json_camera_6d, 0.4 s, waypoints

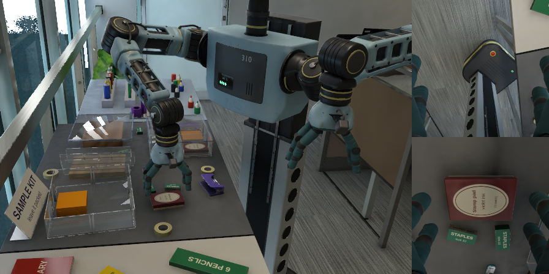R -108 135 1098, -4 91 42, -96 9 -27, 96, tips 19 -56 131, 19 56 131, -19 56 131, -19 -56 131. L 246 51 829, -4 91 42, -100 -7 5, 112, tips 19 66 131, 19 -66 131, -19 -66 131, -19 66 131. Base. Camera 1451, 4 -91 -42
{"right": {"position": [-0.108, 0.135, 1.098], "rotation": [0.285, 0.415, -0.864, -0.958, 0.089, -0.273], "gripper": 0.096, "thumb": [0.019, -0.056, 0.131], "index": [0.019, 0.056, 0.131], "middle": [-0.019, 0.056, 0.131], "ring": [-0.019, -0.056, 0.131]}, "left": {"position": [0.246, 0.051, 0.829], "rotation": [-0.074, 0.417, -0.906, -0.996, -0.071, 0.048], "gripper": 0.112, "thumb": [0.019, 0.066, 0.131], "index": [0.019, -0.066, 0.131], "middle": [-0.019, -0.066, 0.131], "ring": [-0.019, 0.066, 0.131]}, "base": [0.000, 0.000, 0.000]}

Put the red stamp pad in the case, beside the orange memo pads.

{"right": {"position": [-0.109, 0.176, 1.118], "rotation": [0.278, 0.416, -0.866, -0.960, 0.087, -0.266], "gripper": 0.096, "thumb": [0.019, -0.056, 0.131], "index": [0.019, 0.056, 0.131], "middle": [-0.019, 0.056, 0.131], "ring": [-0.019, -0.056, 0.131]}, "left": {"position": [0.246, 0.051, 0.829], "rotation": [-0.074, 0.417, -0.906, -0.996, -0.071, 0.048], "gripper": 0.112, "thumb": [0.019, 0.066, 0.131], "index": [0.019, -0.066, 0.131], "middle": [-0.019, -0.066, 0.131], "ring": [-0.019, 0.066, 0.131]}, "base": [0.000, 0.000, 0.000]}
